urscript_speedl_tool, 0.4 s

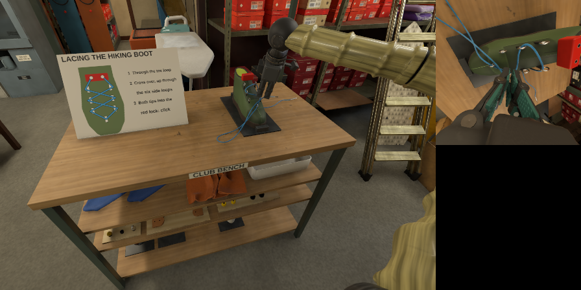R 180 342 739, -4 94 34, 28 -32 91, 5. Camera 471, 0 63 77, 100 0 0

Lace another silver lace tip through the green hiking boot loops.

speedl(in_tool([-0.033, 0.020, 0.007, 0.08, -0.15, 0.69]), a=5)
rq_move(255)
